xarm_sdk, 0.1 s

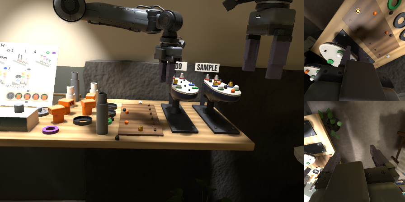R 525 -101 286, 0 0 -100, 0 -100 0, 94. L 371 257 184, 0 0 -100, -59 81 0, 25. Base. Camera 239 -600 345, 10 96 -27, 99 -8 6
right.set_servo_cartesian([525.0, -100.6, 285.6, -180.0, 0.0, 0.0])
right.set_gripper_position(850)
left.set_servo_cartesian([371.3, 257.2, 184.1, -179.9, -0.2, -143.8])
left.set_gripper_position(228)
base.move(0.0, 0.0, 0.0)

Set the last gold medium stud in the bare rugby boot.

left.set_servo_cartesian([359.1, 247.1, 170.2, -179.9, -0.3, -122.5])
left.set_gripper_position(245)
